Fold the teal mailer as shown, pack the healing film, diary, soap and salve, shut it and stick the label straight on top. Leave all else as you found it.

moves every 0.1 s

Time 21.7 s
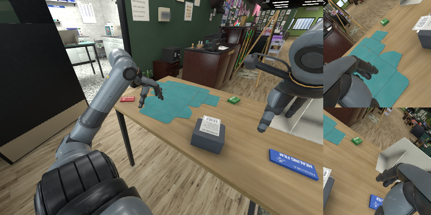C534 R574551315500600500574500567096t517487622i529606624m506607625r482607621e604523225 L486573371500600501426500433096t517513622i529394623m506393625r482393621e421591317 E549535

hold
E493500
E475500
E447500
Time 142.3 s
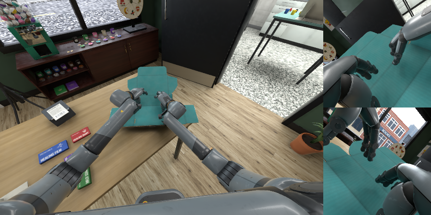C550 R497649383481590540461455581096t515487621i529602625m506607624r482607621e563618270 L462640381507598521470522407096t517514621i529394623m506393625r482393621e420610266 E494550

R500510500501500500500t502501501 L466484509482499506500t500499501
Rt503501501 L465485510482499506500
R500510500501500501500t504501501 L465485510482499506500
L465484510482499507500
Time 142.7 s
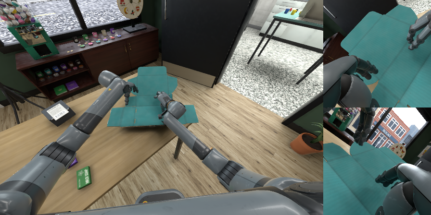C550 R497649383481590540461456581096t515487622i529602625m506607624r482607621e563618270 L447633383499600494471494405096t517513622i529394623m506393625r482393621e415599278 E494550

Rt505500501 L465485510483499507500
L466487511483499506500
Rt505500500 L471498512485499505500
Rt506500500 L478510514489500504500
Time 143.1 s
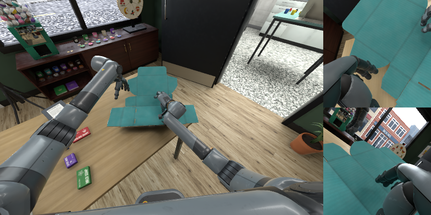C550 R497649383481590540460456580096t515487621i529603625m506607624r482607621e564618270 L435629386492596473473472408096t517513622i529394623m506393625r482393621e417585291 E494550

L486525515494500503500
L493535514
Rt507501501 L498538509
L499533504
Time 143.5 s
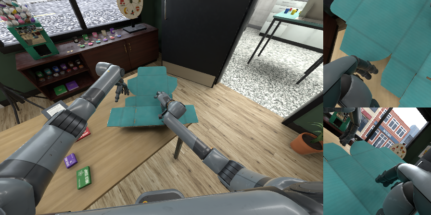C550 R497649383481590540460456580096t516487621i529603625m506607624r482607621e564618270 L431643390490594467473465410096t517513622i529394623m506393625r482393621e425580297 E494550

Rt507501500 L499525500
L500518499
L500510500
hold
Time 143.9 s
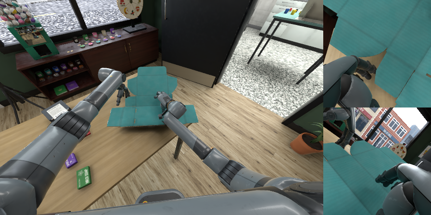C550 R497649383481590539460456580096t516487621i529603625m506607624r482607621e564618270 L431649389490594467474466410096t517513622i529394623m506393625r482393621e427582297 E494550

R499510501t507503501
Rt508504501
Rt508505502
Rt508504501
L499502503
L498503503
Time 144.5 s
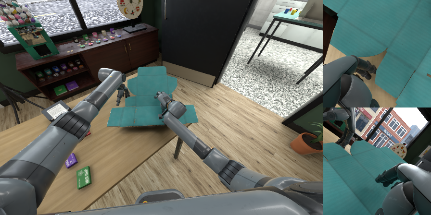C550 R497649383481590539460456581096t518489621i529603625m506607624r482607621e564617271 L431649390490594468474466410096t517513622i529394623m506393625r482393621e427582297 E494550

L499503503
hold
Rt505502501 L500501502
hold
hold
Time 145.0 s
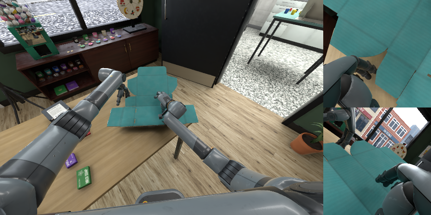C550 R497649383481590539460456580096t518489621i529603624m506607624r482607621e564617270 L431649390490594468474466410096t517513622i529394623m506393625r482393621e428582297 E494550

L499501498500500499500
Rt504503501 L499500494501502499500
L498499491504504498500
L498496489507506497500e470519476
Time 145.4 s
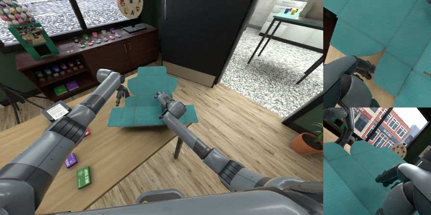C550 R497649383481590539460456581096t518489622i529603624m506607624r482607621e564617270 L431649388490595470471468410096t517513622i529394623m506393625r482393621e422586292 E494550

L498495488509509495500
L500495489510511494500
Rt504503500 L505494489510512494500
Rt504503501 L509492488510512494500i500503501
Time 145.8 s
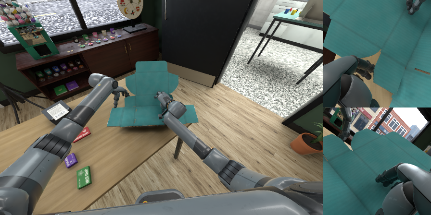C550 R497649383481590539460456581096t518489622i529603624m506607624r482607621e564618270 L431644383494599488456487411096t517513622i529393623m506393625r482393621e411593281 E494550

L514491486508512494500
Rt504503501 L518490486506511496500i500503501
L523492490503508497500
Rr500500499 L527494493502504498500i500503501
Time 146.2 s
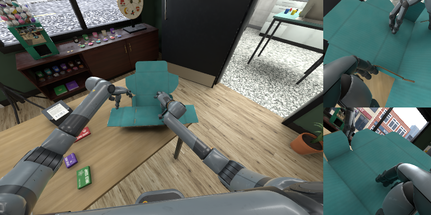C550 R497649383481590540460456580096t517489622i529604624m506607624r482607621e564618270 L439640378499600499443499418096t517513622i529396624m506393625r482393621e407598274 E494550

L530497495501499499500i500503501
L531500495500495499500
L530504496499492499500i500501500
L528507498499489500500
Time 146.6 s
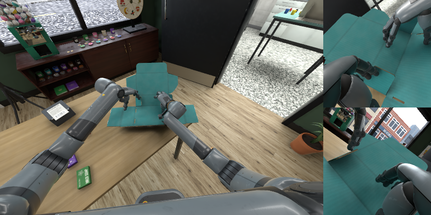C550 R497649383481590539460456581096t517489622i529604624m506607624r482607620e564618270 L452639375500600500448500414096t517513622i528400625m506393625r482393621e411601272 E494550

Rr500500501 L527511501500487500500i500501500
L525514505500486500500
L522517508500486500500i500501500
L518516510500486500500i500497500
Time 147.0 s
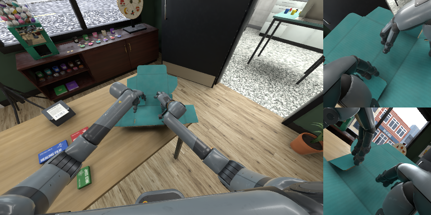C550 R497649383481590539460456581096t517489622i529604624m506607624r482607621e564618270 L462644377500600500467500405096t517513622i528401625m506393625r482393621e420606273 E494550

L513514508500488500500i501495499
Rt503502500 L508508505501492500500i501494498m500499499
L505498499500496500500
L503487493
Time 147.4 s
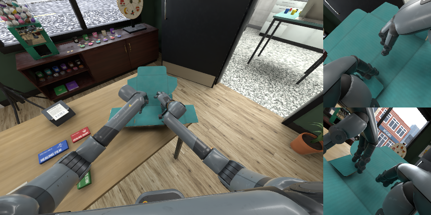C550 R497649383481590539460456581096t517489621i529604624m506607624r482607621e564618270 L467646378500600500480500402096t517513622i529398625m506393624r482393621e425607273 E494550

L502474486
L501465481500500500500
L500461478
L498463479
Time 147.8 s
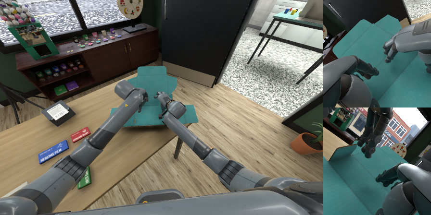C550 R497649383481590539460456581096t517489621i529604624m506607624r482607621e564618270 L468632369500600501481501402096t517513622i529398625m506393624r482393621e422609270 E494550

L498470484
L497480489
L498490495
hold
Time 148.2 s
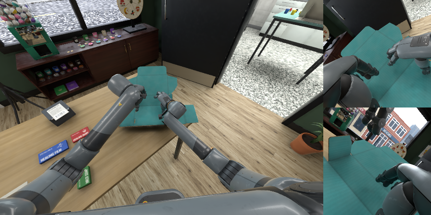C550 R497649383481590539460456581096t517489621i529604624m506607624r482607621e564618270 L467622364500600501480501402096t517513622i529398625m506393624r482393621e420608269 E494550

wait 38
Rt503502501
hold
hold
hold
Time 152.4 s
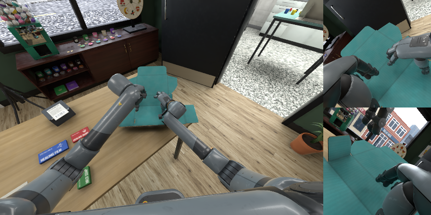C550 R497649383481590539460456581096t517489621i529604624m506607624r482607621e564618270 L468622363500600500480500402096t517513622i529398625m506393624r482393621e421608269 E494550

Rt503503501
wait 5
L495503493
L490506482500499500500
L484508470500498500500
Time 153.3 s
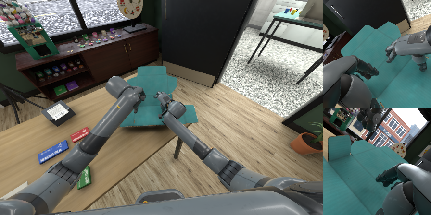C550 R497649383481590539460456581096t517489622i529604624m506607624r482607621e564618270 L466623359500600500481500402096t517513622i529398625m506393624r482393621e419610265 E494550

L479510462499497500500
L477511457499497499500
L476511455
L476512455499498500500
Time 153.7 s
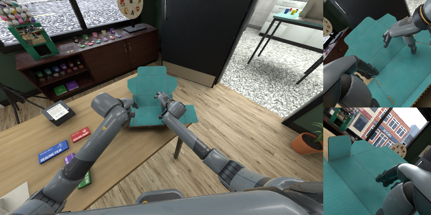C550 R497649383481590539460456581096t517489622i529604624m506607624r482607621e564618270 L457627340500600501484501401096t517513622i529398625m506393624r482393621e412614245 E494550

L476512455499497500500
L476513456499497500500
L477514459499498500500
L480519469499498500500
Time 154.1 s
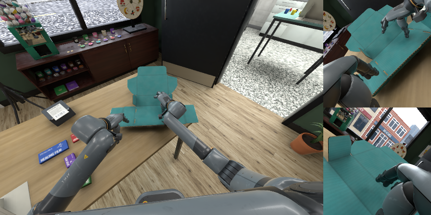C550 R497649383481590539460456581096t517489622i529604624m506607624r482607621e564618270 L447632320500600501488501401096t517513622i529398625m506393624r482393621e407612220 E494550

L484525481
L487531493
L489534502
L489530509500501500500
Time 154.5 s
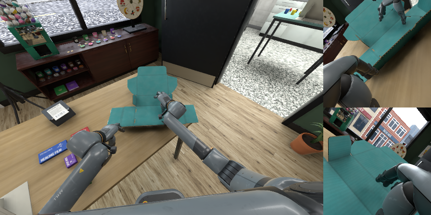C550 R497649383481590539460456581096t517489622i529604624m506607624r482607621e564618270 L441644315500600500489500401096t517513622i529398625m506393624r482393621e407609208 E494550

L490521515501503500500
L490508522502505500500
L492497528502507499500m500500501
L497491531503507499500
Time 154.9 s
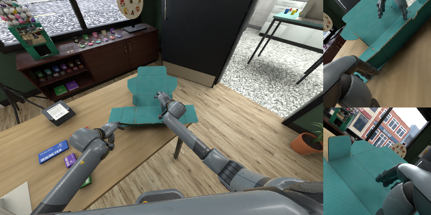C550 R497649383481590539460456581096t517489622i529604624m506607624r482607621e564618270 L437648323501600503482503402096t517513622i529398625m506393624r482393621e404609214 E494550

L503489531503507499500
L511489528502504500500
L519490524502500500500
L527491518501495500500m500499499
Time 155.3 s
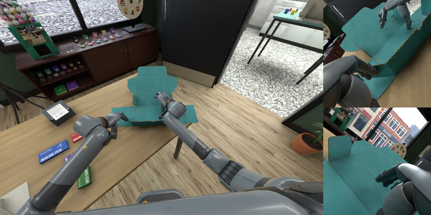C550 R497649383481590539460456581096t517489622i529604624m506607624r482607621e564618270 L440644334501600506476506403096t517513622i529399625m506394625r482393621e404610226 E494550

L531492513501491500500i501494498
L532495509501487500500i501492497
Rt504502500 L533497506500484500500i501492497
L533500502500484500500i501493497
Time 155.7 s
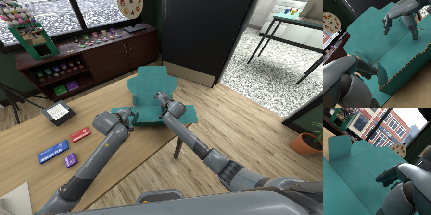C550 R497649383481590539460456581096t517489622i529604624m506607624r482607621e564618270 L453641338500600507492507401096t517513622i529396624m506393624r482393621e416617234 E494550

L533502499500486500500
Rt504502501 L531506495500489499500
L528509491500493499500e517504498
L522513488500498500500
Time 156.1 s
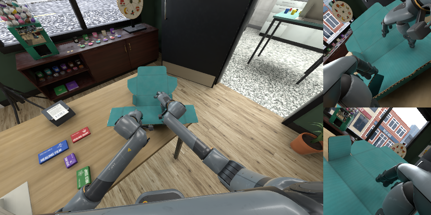C550 R497649383481590539460456581096t518489621i529604624m506607624r482607621e564618270 L468642336499600507512507401096t517513622i529394623m506393624r482393621e427621235 E494550

L515514486500502500500
Rt503503501 L510513488499504500500i500499499
L506508493499504500500i500499500
L503500501i500499500
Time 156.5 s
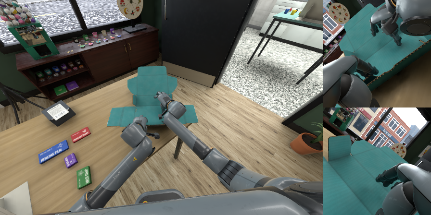C550 R497649383481590539460456581096t518489622i529604624m506607624r482607621e564618270 L474647331499600507508507401096t517513622i529396624m506392624r482393621e427621231 E494550

L502490509
L503478516500501500500m500501501
L503470519
L502466519
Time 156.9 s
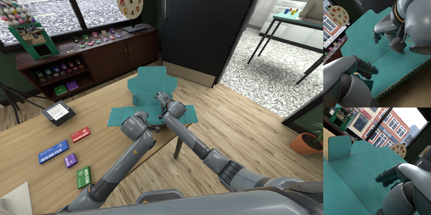C550 R497649383481590539460456581096t517489622i529604624m506607624r482607621e564618270 L475638336499600507507507401096t517513622i529395624m506393625r482393621e429621238 E494550

L501467517
L501473513
L500480510
L500490506
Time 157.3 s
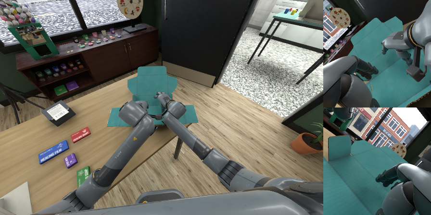C550 R497649383481590539460456581096t517489622i529604624m506607624r482607621e564618270 L476626341500600507507507400096t517513622i529395624m506393625r482393621e433620248 E494550

hold
hold
hold
hold
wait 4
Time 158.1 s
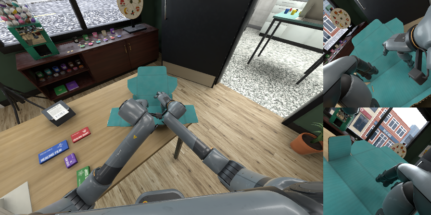C550 R497649383481590539460456581096t517489622i529604624m506607624r482607621e564618270 L475625342499600507507507400096t517513622i529395624m506393625r482393621e433620248 E494550

L499501502
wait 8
Rt503502500
hold
hold
hold
hold
hold
hold
Rt502502501
hold
hold
hold
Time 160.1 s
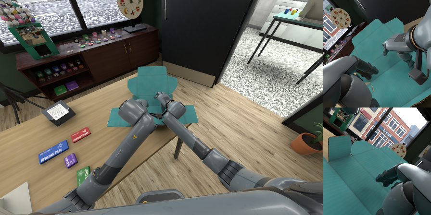C550 R497649383481590539460456581096t517489621i529604624m506607624r482607621e564618270 L475625342500600507507507400096t517513622i529395624m506393625r482393621e433620248 E494550

Rt503503501
hold
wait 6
L491500502500502500500
L482498503501505500500
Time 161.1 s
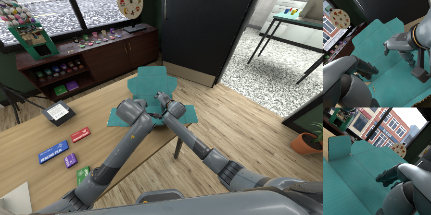C550 R497649383481590539460456581096t517489622i529604624m506607624r482607621e563618270 L473625342499600508505508400096t517513622i529395624m506393625r482393621e432620248 E494550

L471496503502508499500e475497490
L462495502503510499500
L457494502503512500500
L455493503503513500500
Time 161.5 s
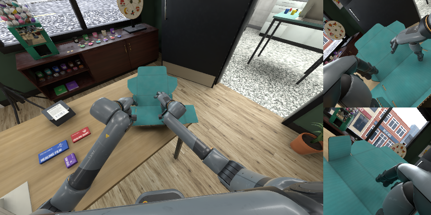C550 R497649383481590539460456581096t517489622i529604624m506607624r482607621e564618270 L457621342502599512488512401096t517513622i529395624m506393625r482393621e420618242 E494550

L456493503503512499500
L459494503503511499500
L467496503502509500500
L478497502502506500500
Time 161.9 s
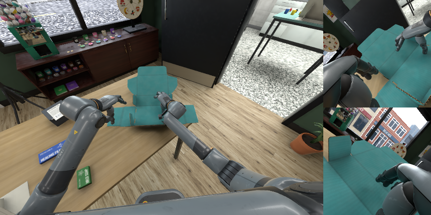C550 R497649383481590539460456581096t517489622i529604624m506607624r482607621e564618270 L441618342505599516473517405096t517513622i529395624m506393625r482393621e409614236 E494550

Rt504502500 L489499502
hold
hold
hold
Rt503502501
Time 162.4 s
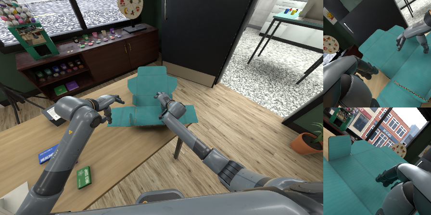C550 R497649383481590539460456581096t517489621i529604624m506607624r482607621e564618270 L439618342505598517472518406096t517513622i529395624m506393625r482393621e407613234 E494550

hold
L499501502
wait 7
Lt505497501i500497499m500499499
Lt533477502i501488495m500491498r500497499
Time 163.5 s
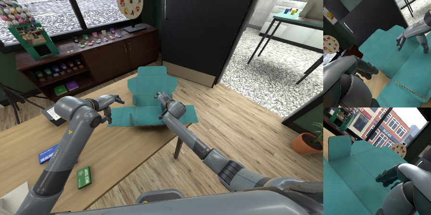C550 R497649383481590539460456581096t517489622i529604624m506607624r482607621e564618270 L439618342505598517472518406096t518512622i529394624m506393625r482393621e407613234 E494550

Lt556447490i503474484m500482495r499488495
Lt552421469i504469477m500468487r498476488
Lt515413455m500469484r497474484
Lt483434462m500479486r498477483
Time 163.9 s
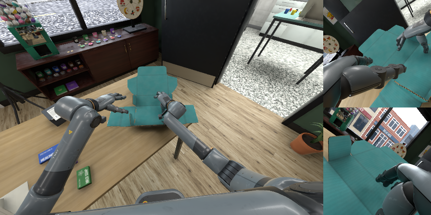C550 R497649383481590539460456581096t517489622i529604624m506607624r482607621e564618270 L439618342505598517472518406053t583432594i532365606m506360613r480370610e407613234 E494550

Lm500488490r499487488
Lt487489495i501495495m500494494r499493493
Lt494497499m500496496
Lt499499499i500499498r500499499
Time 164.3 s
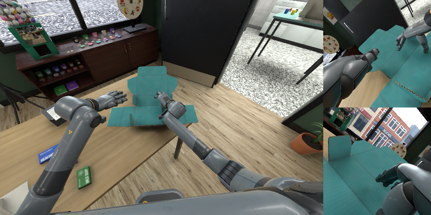C550 R497649383481590539460456581096t517489622i529604624m506607624r482607621e564618270 L439618342505598517472518406027t560398575i533360600m506348602r478356597e407613234 E494550

Lt498499499i500499499
Li500500499
R500509502501501501500 L498503501i501496495
R499508502499501500500 L492507497500501500500i500498497
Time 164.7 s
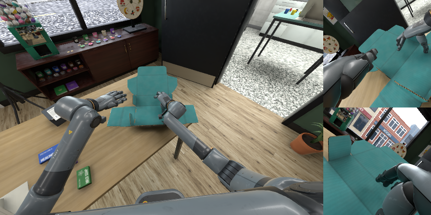C550 R497649383481590539460457581096t517490622i529604624m506607624r482607621e564618270 L439618342505598517472518406027t558397574i533360599m506347601r478356597e407613234 E494550

R499506502496501498500 L485512490i500498497
R499502502493501497500 L476518483501502499500
R498498502490501495500 L469523477502502499500i500499499
R498493501488501494500t500499500 L466525473502502499500
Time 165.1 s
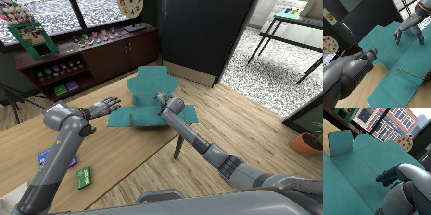C550 R497650382486595528459469586096t520491622i529604624m506607624r482607621e564615275 L430625334506598519470519407028t558397574i533358597m506347601r478356597e406611219 E494550

R498491500487500494500t497497500e500487524 L465526471502503499500
R499492501487500494500t497496500e498486525 L465527471502503499500
R500493502487500493500 L466527472501502499500e501486464
R499494502487500493500 L468527475501502499500
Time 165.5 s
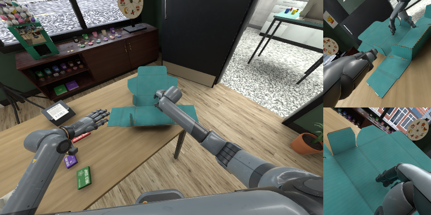C550 R496647382496600509457490590096t517487622i529604624m506607624r482607621e563609285 L415636321508597521466523409028t558397574i533357597m506347601r478356597e405605201 E494550

R498495503488500494500 L471528478501502499500
R499499504491500496500 L479529485501501500500
R499502505493500497500 L488529494
R500506506496500498500 L498529503500501500500
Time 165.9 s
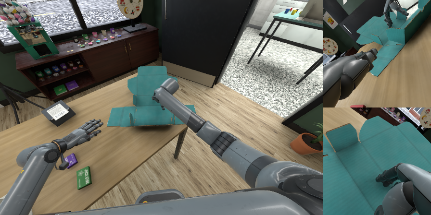C550 R496646383503600494457506590096t517487622i529604624m506607624r482607621e558604293 L405649314509597523465525410028t558397574i533357597m506347601r478356597e405602195 E494550

R500508507497500499500 L503528509
R500509507497500498500 L505526511
R499507506497500498500 L506522512
R500505503 L507515515
